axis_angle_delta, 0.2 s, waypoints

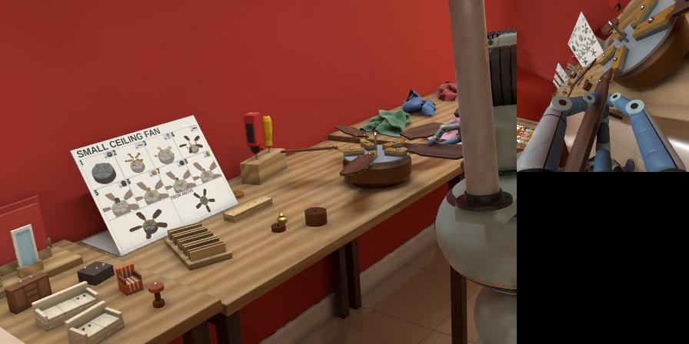R 360 -429 118, 69 69 -21, -5 -24 -97, 0, tips 0 -12 145, 4 3 145, -5 4 144. Base. Camera -493 1152 617, 68 -68 -29, -73 -68 -11

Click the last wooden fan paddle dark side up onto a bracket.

position: 0.0 -0.1 -0.6; rotation: -0.15 0.92 -0.35 0.3; gripper: 4.8; thumb: 0.0 3.4 -2.7; index: -3.7 -2.2 -4.6; middle: 3.7 -2.2 -4.3
base: 0.0 0.0 0.0
